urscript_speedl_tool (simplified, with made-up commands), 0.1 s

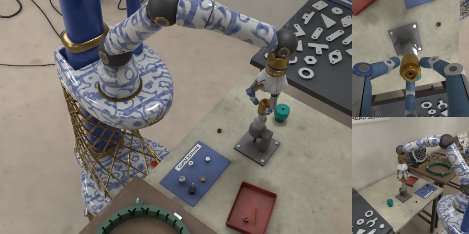R 301 991 850, 0 100 1, -12 -1 99, 39, tips 0 -29 146, 23 13 146, -24 14 147. Base. Camera 1213, 2 78 62, 100 -2 0

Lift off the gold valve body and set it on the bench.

speedl(in_tool([0.000, 0.000, 0.000, -0.01, -0.02, 2.08]), a=5)
rq_move(179)
set_thumb([0.000, -0.011, 0.000])
set_index([0.000, 0.000, 0.000])
set_middle([0.000, 0.000, 0.000])
set_base([0.000, 0.000, 0.00])
